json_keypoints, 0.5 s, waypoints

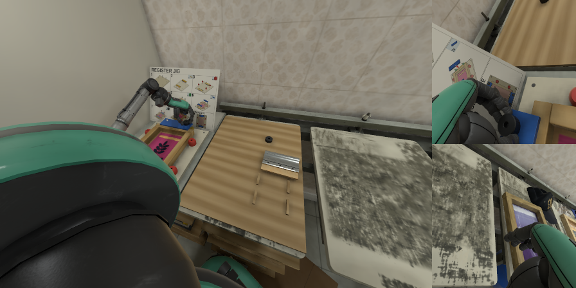R 433 -341 953, 4 -3 -100, 100 -2 4, 96, tips 15 -12 123, 21 106 124, 4 106 125, -13 107 122, -28 104 102. L 405 644 873, 0 0 -100, -93 38 -1, 24, tips 17 -26 124, 24 -66 125, 5 -64 124, -10 -43 56, -22 -42 51. Base. Head 45 38. Camera 105 90 1287, 47 54 -69, 70 -71 -8
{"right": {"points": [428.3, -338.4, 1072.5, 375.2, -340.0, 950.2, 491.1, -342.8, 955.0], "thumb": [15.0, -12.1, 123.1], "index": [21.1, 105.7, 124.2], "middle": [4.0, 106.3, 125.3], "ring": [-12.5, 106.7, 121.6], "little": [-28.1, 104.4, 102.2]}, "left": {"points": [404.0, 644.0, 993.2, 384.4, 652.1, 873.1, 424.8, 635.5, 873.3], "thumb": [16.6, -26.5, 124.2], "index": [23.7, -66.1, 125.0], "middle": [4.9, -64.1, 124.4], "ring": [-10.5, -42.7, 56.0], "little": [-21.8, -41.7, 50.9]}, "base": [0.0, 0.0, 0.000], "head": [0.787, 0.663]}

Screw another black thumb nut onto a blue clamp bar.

{"right": {"points": [428.6, -338.5, 1072.3, 375.6, -340.0, 950.1, 491.4, -342.8, 954.8], "thumb": [14.9, -12.0, 123.1]}, "left": {"points": [427.9, 606.0, 1043.9, 399.4, 612.0, 924.0, 456.0, 599.9, 923.9], "thumb": [15.5, -17.8, 124.2], "index": [23.7, -74.7, 126.0], "middle": [4.8, -74.0, 125.4], "ring": [-10.5, -42.7, 59.0], "little": [-21.8, -39.7, 54.9]}, "base": [0.0, -0.1, 0.000], "head": [0.785, 0.663]}
